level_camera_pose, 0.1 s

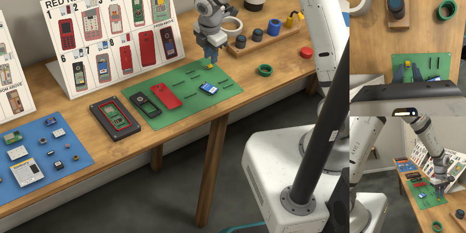R 182 1035 1285, 14 99 9, 60 -1 -80, 23. Camera 1886, 5 72 70, 100 -6 0
R546759571514599509560499420023

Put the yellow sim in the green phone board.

R547761573514598510558500418023
